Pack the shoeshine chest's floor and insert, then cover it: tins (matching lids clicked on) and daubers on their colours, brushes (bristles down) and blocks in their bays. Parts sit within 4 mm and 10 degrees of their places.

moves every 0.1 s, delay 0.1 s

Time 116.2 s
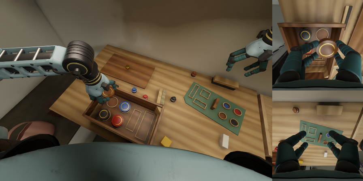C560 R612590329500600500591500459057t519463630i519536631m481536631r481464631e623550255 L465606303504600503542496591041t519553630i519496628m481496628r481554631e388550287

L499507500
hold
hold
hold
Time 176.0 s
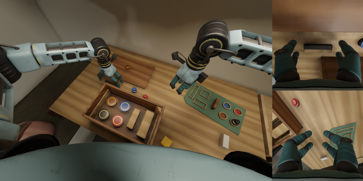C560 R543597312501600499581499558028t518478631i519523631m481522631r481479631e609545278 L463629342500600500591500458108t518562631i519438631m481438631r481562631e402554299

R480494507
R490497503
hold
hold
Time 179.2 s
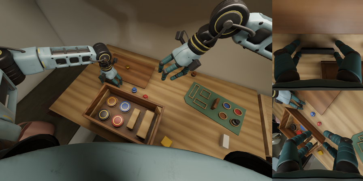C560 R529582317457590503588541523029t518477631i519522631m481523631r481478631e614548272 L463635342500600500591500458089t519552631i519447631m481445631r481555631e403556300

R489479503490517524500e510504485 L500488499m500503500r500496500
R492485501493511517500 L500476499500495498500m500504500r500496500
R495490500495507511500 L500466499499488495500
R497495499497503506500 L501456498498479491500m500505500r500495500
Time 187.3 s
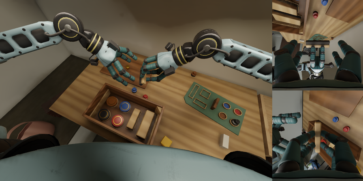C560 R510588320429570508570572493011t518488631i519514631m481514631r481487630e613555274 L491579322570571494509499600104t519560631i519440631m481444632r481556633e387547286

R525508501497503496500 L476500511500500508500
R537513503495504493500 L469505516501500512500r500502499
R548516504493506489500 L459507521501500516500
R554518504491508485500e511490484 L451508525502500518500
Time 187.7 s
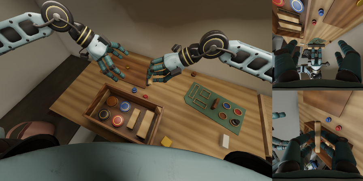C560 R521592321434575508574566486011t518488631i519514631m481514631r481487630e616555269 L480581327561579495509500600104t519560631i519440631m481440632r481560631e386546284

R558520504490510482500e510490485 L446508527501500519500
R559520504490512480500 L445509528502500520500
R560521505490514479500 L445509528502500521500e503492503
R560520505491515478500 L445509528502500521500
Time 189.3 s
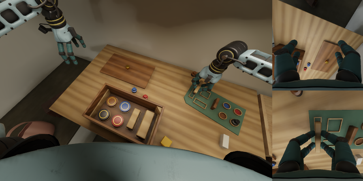C560 R585624326499600499578500437010t518488631i519514631m481514631r481487630e621555260 L427590355500600500509500600104t519560631i519440631m481440632r481560631e389542288

R500508499
hold
hold
hold
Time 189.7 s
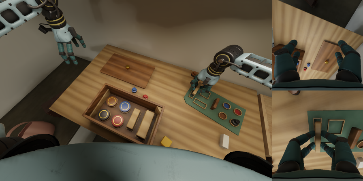C560 R585626326500600500578500437010t518488631i519514631m481514631r481487630e621555260 L427590355500600500509500600104t518560631i519440631m481440632r481560631e389542288

hold
R499504499499500499500
R499508500t500511496i500482492m500483492
R499511500499499499500
R500510500
R500509499
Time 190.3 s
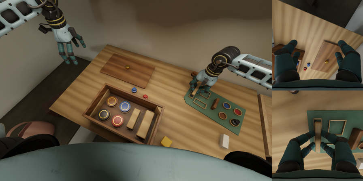C560 R585629326501600499578499437011t518488631i519514631m481514631r481487630e620556261 L427590355500600500509500600104t518560631i519440631m481440632r481560631e389542288

R500507499e498500504
Re499499502
R500502499
L500500499
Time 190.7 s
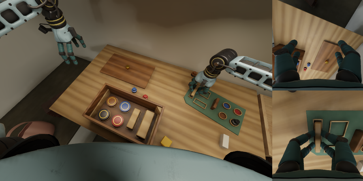C560 R585631327501600499578499438010t519488631i519514631m481514631r481487630e620556262 L427590355500600500509500600104t519560631i519440631m481440632r481560631e390542288

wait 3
R500502499
hold
hold
Rt500506498i500491496m500491496r500508497
R500501499t500499500i500500501m500500501r500499500
Rt500498500i500502500m500502500r500498500
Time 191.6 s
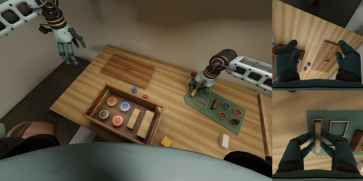C560 R585631327501600499578499438011t519488631i519514631m481514631r481487630e620557262 L427591355500600500509500600104t519560631i519440631m481440632r481560631e389542288

R500500499t500496500i500504500m500504500r500496500
R500494499t500490500i500509499m500509499r500490500
R499487499
R499479499i500504500m500505500r500495501
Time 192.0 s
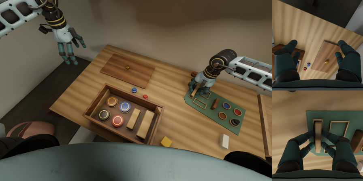C560 R585630326501600499578499438025t519480632i519521631m481520631r481480631e620556261 L427591355500600500509500600104t518560631i519440631m481440632r481560631e389542288

R496475499i500501500r500498500
R488475499
R475480498500499500500t500501500
R459485498500498500500
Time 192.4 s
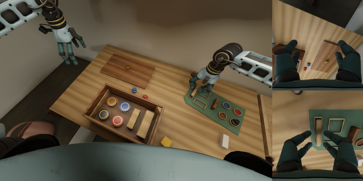C560 R582622326501600499578499438031t519476632i519524631m481524631r481477631e620554262 L427590355500600500509500600104t519560631i519440631m481440632r481560631e389542288

R446490497500497500500e485498527
R437493497500497501500e479498534
R433496497500496501500 Le502498502
R431498497500496501500
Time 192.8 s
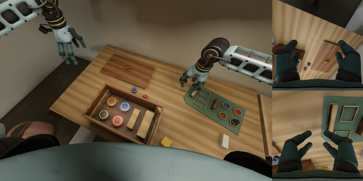C560 R564619326501600499580499440030t519477631i519524631m481524631r481477631e614553272 L427590355500600500509500600104t519560631i519440631m481440632r481560631e389542288

R431498497500495500500
R431499496500495501500
R431499496501495501500
R431500497501496501500
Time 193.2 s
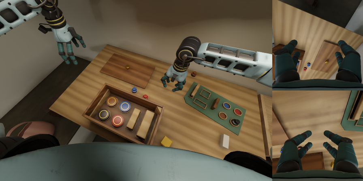C560 R539618325501600499584498445030t519477631i519524631m481524631r481477631e601554286 L427590355500600500509500600104t518560631i519440631m481440632r481560631e389541288

R431500497501496501500
R431501497501496501500
R432502497501496501500
R437505497501496501500
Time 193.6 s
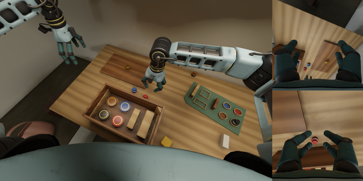C560 R518618325501600499586499449030t519477631i519524631m481524631r481477631e587556294 L427590355500600500509500600104t518560631i519440631m481440632r481560631e390541288

R446508497
R460513497501498501500
R474516498
R487517499
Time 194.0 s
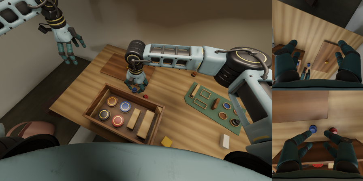C560 R497622324501600500588499452030t519477631i519524631m481524631r481477631e568559299 L427590355500600500509500600104t518560631i519440631m481440632r481560631e390541288

R496515500
R501509500
hold
R501501499
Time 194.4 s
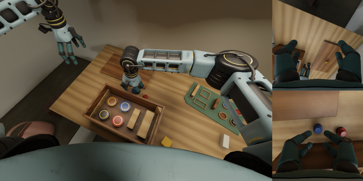C560 R495626324500600500588500452030t519477631i519524631m481524631r481477631e566560299 L427590355500600500509500600104t518560631i519440631m481440632r481560631e390541288

hold
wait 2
R502501498
R502504497499499500500
R502508497
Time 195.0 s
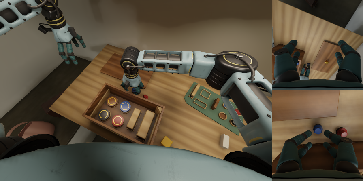C560 R495627324500600500588500453030t519477631i519524631m481524631r481477631e567561299 L427590355500600500509500600104t518560631i519440631m481440632r481560631e390541288

R501511498
R501511499
R501509499
R501506499
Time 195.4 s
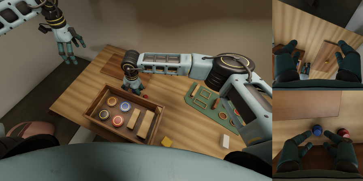C560 R495631324500600499588499453030t519477631i519524631m481524631r481477631e566563299 L427590355500600500509500600104t519560631i519440631m481440632r481560631e390541288

hold
hold
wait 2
Rt500506500i500495500m500495500r500504501
R501500499
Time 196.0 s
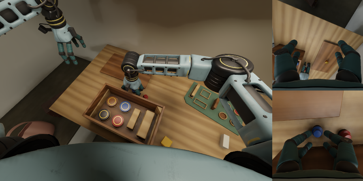C560 R495632324500600499588499453028t519479632i519523631m481523631r481477631e566563299 L427590355500600500509500600104t519560631i519440631m481440632r481560631e390541288

Rt500506500i500495500m500495500r500505500
Rt500504500i500495500m500495500r500506500
Rt500501500i500495500m500495500r500506500
R501499499t500505498i500494498m500495498r500506498
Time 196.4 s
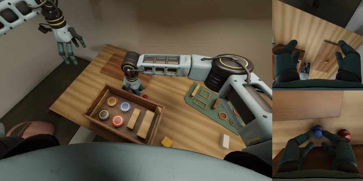C560 R495632324500600500588499453019t519484632i519518631m481517631r481483631e566563299 L427590355500600500509500600104t519560631i519440631m481440632r481560631e390541288

R501495499t500508497i500489496m500491496r500509496
R500490499t500509497i500488495m500490496r500510496
R501481499t500509497i500487495m500491497r500509496
R503475499t500508498i500489496m500496499r500504499
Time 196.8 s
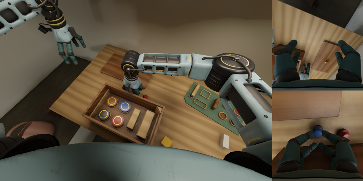C560 R495629324500600499588499453015t519486631i519517631m481507628r481493628e567562299 L427590355500600500509500600104t518560631i519440631m481440632r481560631e390541288

R513473497t500505499i500493498m500503501r500497501
R525477494t500504499i500495499m500504502r500496502
R542482491i500494498
R555487489500499500500m500502501
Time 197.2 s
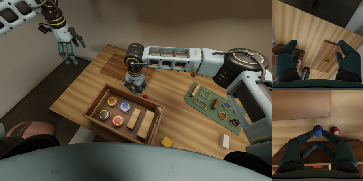C560 R502621322500600500588500453016t519486631i519517631m481510629r481490629e575558298 L427590355500600500509500600104t519560631i519440631m481440632r481560631e390541288

R563492487
R566494486
R567496486499499500500
R567497486
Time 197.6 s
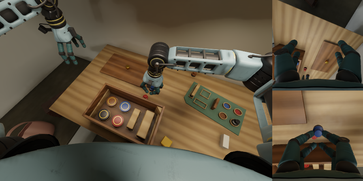C560 R524618318499600501589501454015t519486631i519517631m481511629r481490629e595556290 L427590355500600500509500600104t519560631i519440631m481440632r481560631e390541288

R567498486499499499500
R567498486499499499500
R567498485499498499500e543491452
R567498485
